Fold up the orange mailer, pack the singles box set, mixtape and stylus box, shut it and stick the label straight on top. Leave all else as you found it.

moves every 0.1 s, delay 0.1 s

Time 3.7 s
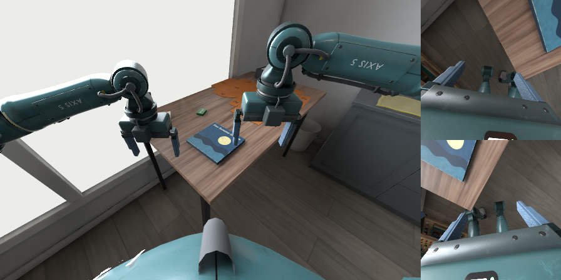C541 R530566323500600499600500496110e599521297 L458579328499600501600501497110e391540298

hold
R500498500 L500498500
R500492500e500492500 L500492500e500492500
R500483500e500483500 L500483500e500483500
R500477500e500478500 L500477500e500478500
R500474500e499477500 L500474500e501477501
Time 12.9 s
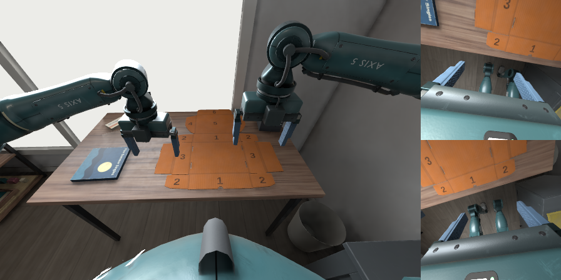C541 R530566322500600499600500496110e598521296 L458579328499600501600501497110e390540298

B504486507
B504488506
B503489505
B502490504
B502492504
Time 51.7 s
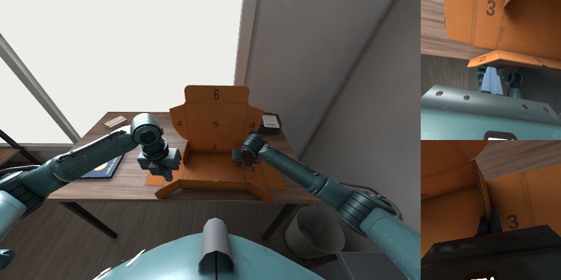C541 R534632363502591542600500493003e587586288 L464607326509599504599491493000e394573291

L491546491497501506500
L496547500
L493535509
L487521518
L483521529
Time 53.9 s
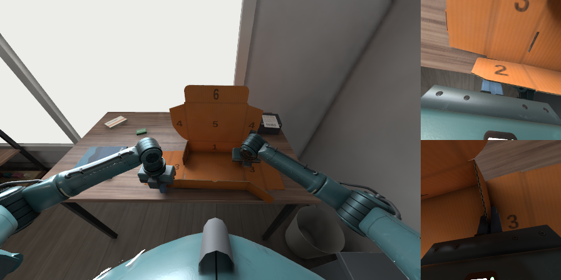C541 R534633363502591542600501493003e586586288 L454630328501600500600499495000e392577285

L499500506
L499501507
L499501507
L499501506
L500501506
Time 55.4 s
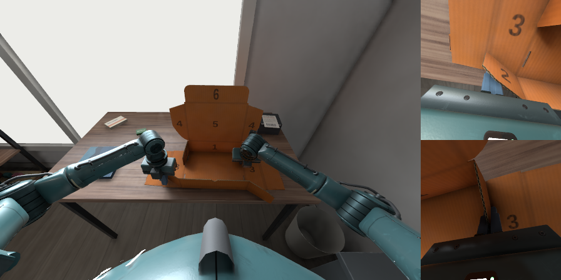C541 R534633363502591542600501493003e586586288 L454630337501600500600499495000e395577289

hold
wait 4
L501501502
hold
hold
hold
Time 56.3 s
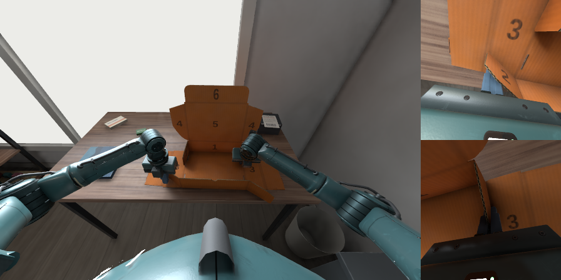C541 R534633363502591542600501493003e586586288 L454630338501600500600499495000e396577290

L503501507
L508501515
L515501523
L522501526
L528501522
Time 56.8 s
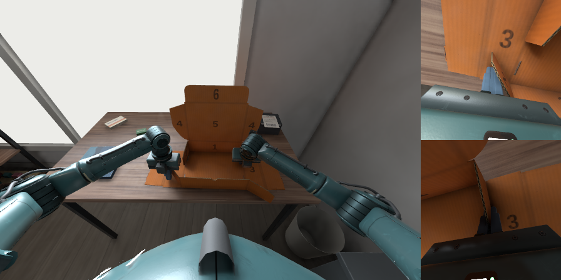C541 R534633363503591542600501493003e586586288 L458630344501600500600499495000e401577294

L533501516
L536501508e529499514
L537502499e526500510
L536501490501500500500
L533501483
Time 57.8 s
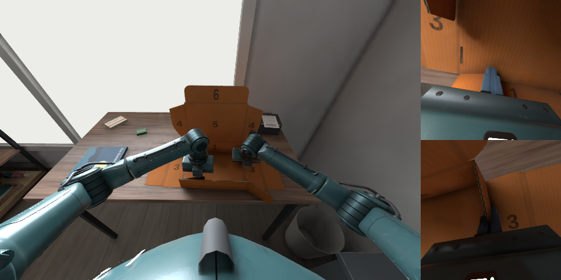C541 R534633363502591542600501493003e586587288 L488631340501600500600499495000e423581301

L473500530
L461500528
L452500519
L448497508499500496500
L447493498499500491500e451492479
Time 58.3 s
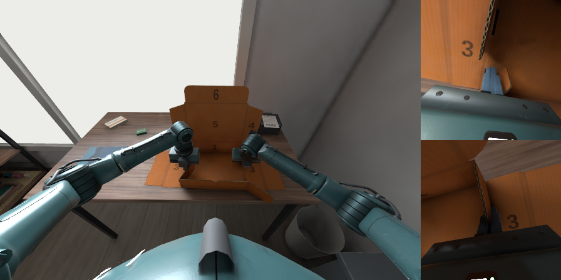C541 R534633363502591542600501493003e586587287 L474631350501600500600499495000e415578300

R500508500499500501500 L448487495499499485500
R500506500500500502500 L449481495498499480500
R500503500500500505500 L450479495498500477500
R501500500500500507500 L451480496499500476500
R501498500500500507500 L454491497499500476500
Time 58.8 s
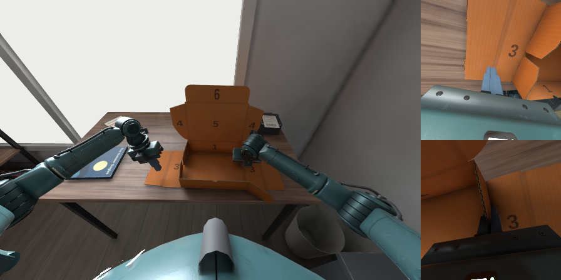C541 R534633363501591542600502493003e587587287 L445623349526597499596474495000e388573284

R500496500501500506500 L463505497498500477500
R499496501501500505500 L486516497498500481500
L508520498499500487500
L517515499500500493500
L514506499
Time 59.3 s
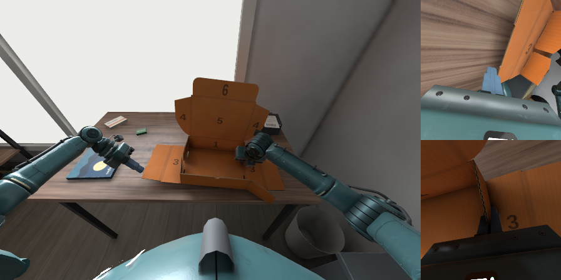C541 R535631362493591542599511493003e590587285 L428624347561579497579438496000e383575275

L508501499
hold
hold
hold
L501502500500500500540
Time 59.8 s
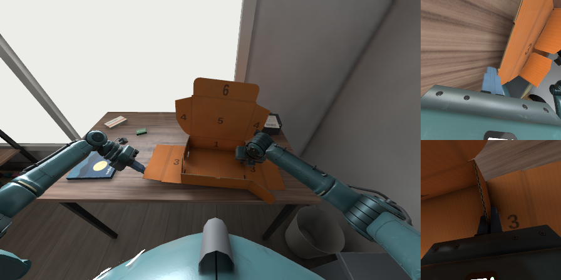C541 R535631363493591542599511492003e589587285 L433626347564576497576436496000e384577275

L501502500500500500540
L503498500500500501540
L505493500500500502540
R497499499500498498500 L507486500500501503540
R498498499500499496500 L509480500500501504540
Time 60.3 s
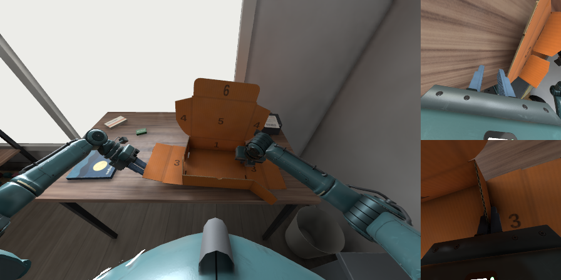C541 R535631363493591542599511492003e589587285 L433625347563577497577437497030e383576275

R497498500501499495500 L511478501500500506500
R498498500501499495500 L512478501501500508500
R498499500500499495500 L513479500501500511500
R499500499500499496500 L515478500500500514500
R500503499 L520478500501500516500
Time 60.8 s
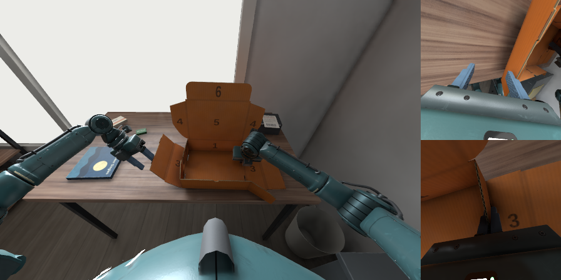C541 R534631362501591541600502493003e587586287 L440613347550586498586450496070e383572278

R501507500 L524479500501500517500
R501509500 L526481499501500517500
R501509500 L527483500501500517500e522490529
R500508500 L528486499501500516500
R500509500 L529490500501500515500
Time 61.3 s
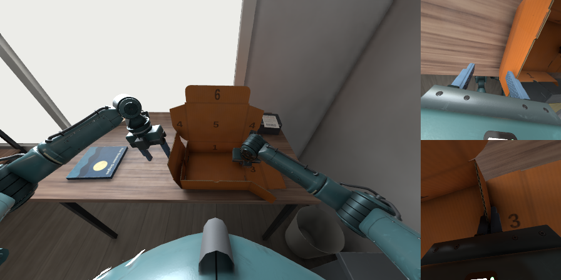C541 R534633363502591542600501493003e586587287 L454602346520598499598480495070e391567291

R500510500 L527496500500501513500e526490524
L525500500500501510500e523489520
L522506500500500506500e519494514
L521512500500500503500
L519518499
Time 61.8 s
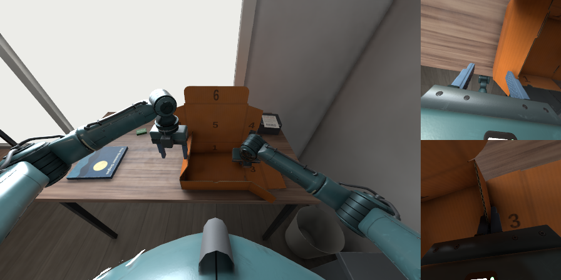C541 R534633363503591542600500493003e586587287 L467602346501600500600499495069e405562304

L516523499
L511527499
L506529499
L501529499499500501500
L498527500
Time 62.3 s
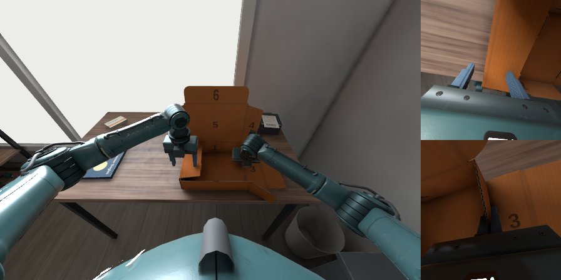C541 R534633363503591542600500493003e586587287 L474613346501600501600499496070e411567305

L493526500
L490524500
L489520500
L489515500
L492509501
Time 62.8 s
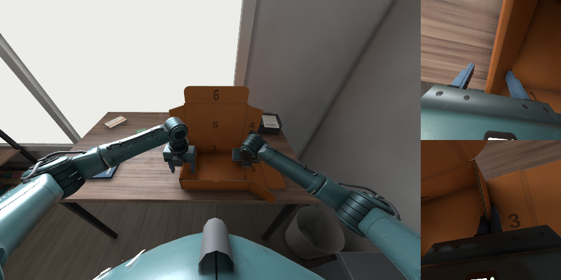C541 R534633363503591542600500493003e586587287 L471624346501600500600499495070e410572302

hold
hold
hold
L499505501500501501460
L500508501500501501460
L501511500500500500460
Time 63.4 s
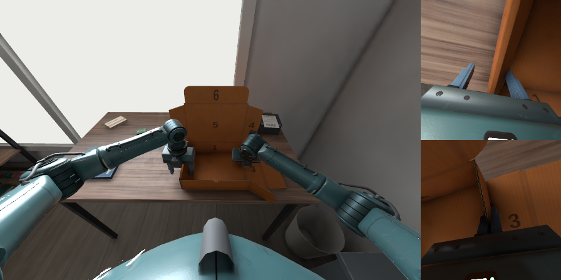C541 R534633363503591542600500493003e586587288 L470626346501600500600499495070e409573301

L501513500500499500460
L501510501499500501460
L497508501499500502460
L493506501499499502464
hold
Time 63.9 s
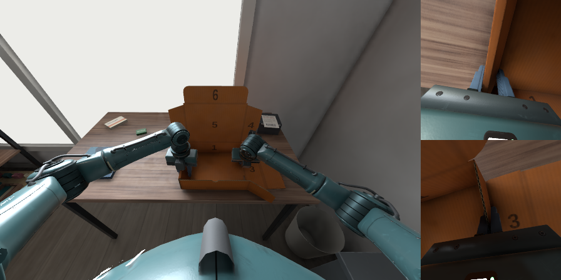C541 R534633363502590543600501493003e586587288 L473628346502600500600498495027e411574301

L492504500500500503500
L493504500
L494504500
hold
hold
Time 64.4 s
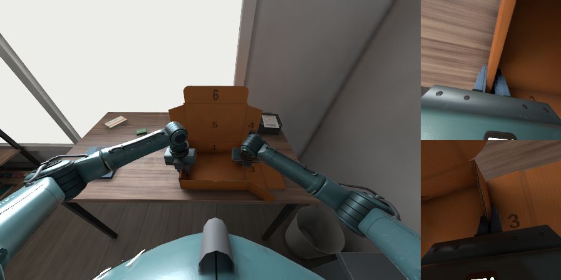C541 R534633363502590543600501493003e586587287 L472628346503600500600497496016e410574301

hold
hold
hold
R501509499499500500517
R501507499 L499505500
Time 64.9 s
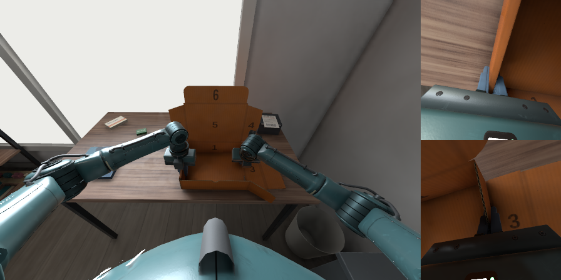C541 R534633363502590543600501493003e586587287 L471628346501600500600499497009e410574301

R501503499 L499506500
R498496499
R498478497
R500460494499500500500
R502454487496500500500e509483509
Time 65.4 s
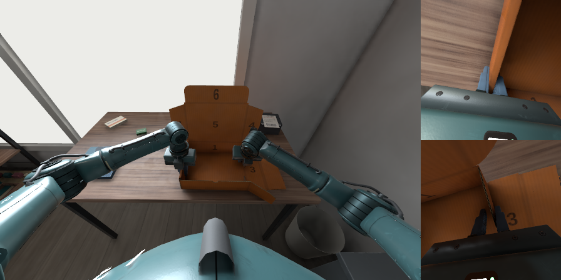C541 R534629362502591542600500493020e587586287 L471628346501600500600499496009e410574301

R503458479493500500500
R506470467490500501500
R509484456487499501500
R511493450486499500500e519494490
R511496448486499500500e526484492
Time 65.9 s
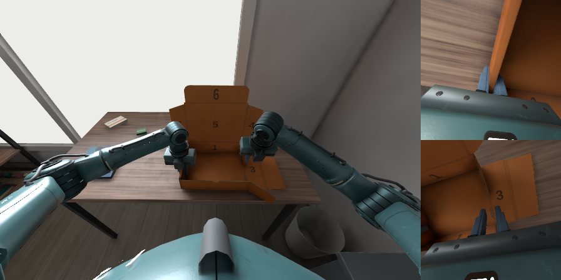C541 R537609344501596527600500494020e593580288 L471628346501600500600499496009e410574301

R511498448486500501500e529477492
R511499450486500501500e527475492
R509499458487500501500e521478493
R506500469490500500500e514484495
R503501484494500500500e507491498
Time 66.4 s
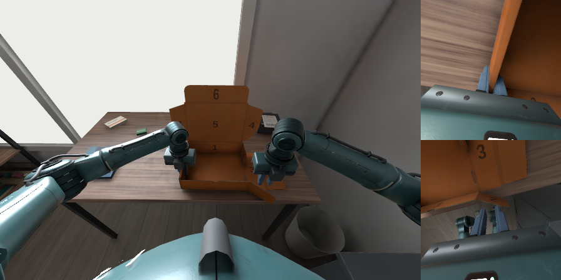C541 R543608318500600504600500495020e607570284 L471628346501600500600499496009e410574301

R501501495
hold
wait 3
R500500501
hold
hold
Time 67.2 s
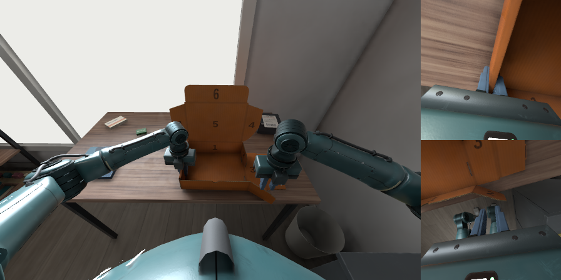C541 R543608316500600500600500495020e609567283 L471628346501600500600499496009e410574301

hold
R500511499500499500493
R500525497
R501538497500500500494
R501547499500499500500
R505544503500499500497
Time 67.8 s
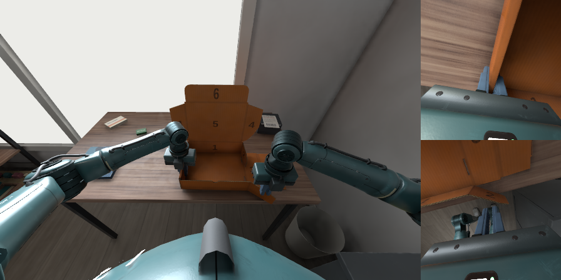C541 R543617315500600500600500496008e609571280 L471628346501600500600499496009e410574301

R509532509
R515523519
R517510529
R513500534
R505499537
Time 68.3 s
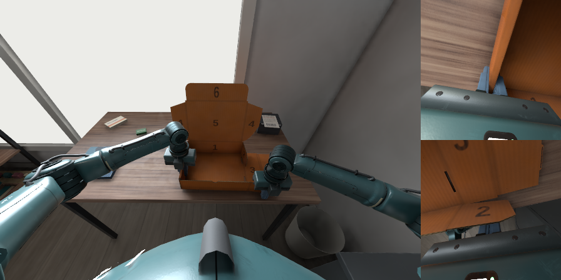C541 R549632322500600500600500497000e609574278 L471628346501600500600499496009e410574301

R496499538
R488500535
R479500531500500500500e473499525
R471500527
R465500518
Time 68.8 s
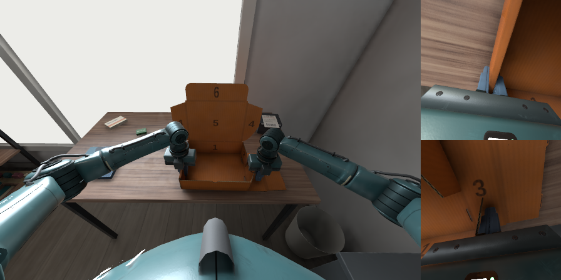C541 R547632340500600500600500496000e598574289 L471628346501600500600499496009e410574301

R461500509
R461500499
R461500490
R465501480
R472501475
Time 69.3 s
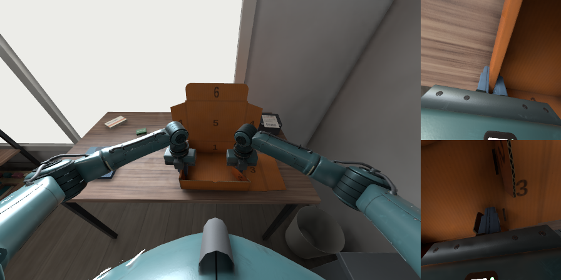C541 R525632345500600500600500497000e583576297 L471628346501600500600499496009e410574301

R483500480
hold
R510501510
R523501524
R537500526e516489500
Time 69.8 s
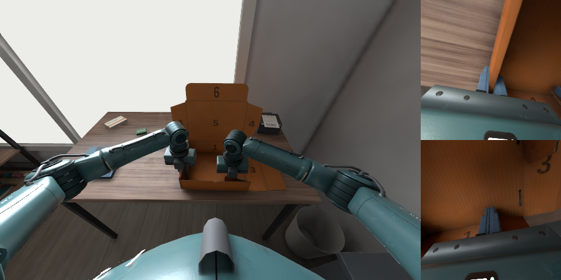C541 R519632339500600500600500497000e581578297 L471628346501600500600499496009e410574301

R547500521e525489495
R552498508500500502500e535492485
R554495497500500506500e544493476
R554489492500500512500 L498506500500501500500
R553483491501500519500 L498505500500501499500
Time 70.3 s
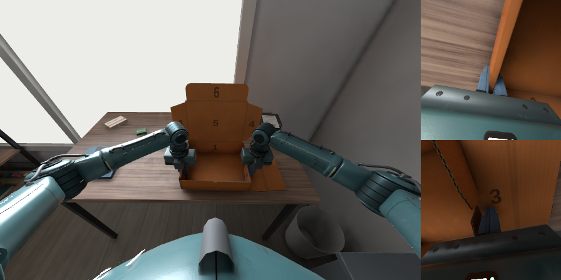C541 R544631346496600500600504497000e596573291 L471628346501600500600499496009e410574301

R550479491501500522500 L498504500500501496500
R549479492500500523500 L498503500500500494500
R549486493500500523500 L498501500500500493500
R544498493501500523500 L499500501500500493500
R522512496501500520500 L499500501500500495500
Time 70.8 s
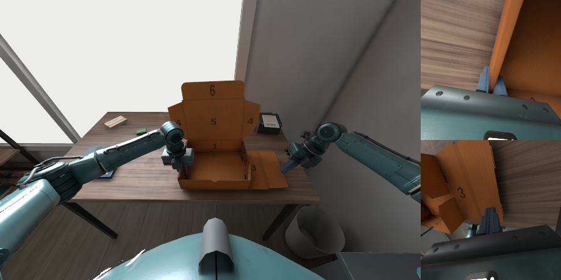C541 R572621341457590501590543497000e618567269 L471628346509600500600491496009e407574299

R501522498501499516500 L500500500500500497500
R486518500500499510500
R483509500
R489503500
R496501500
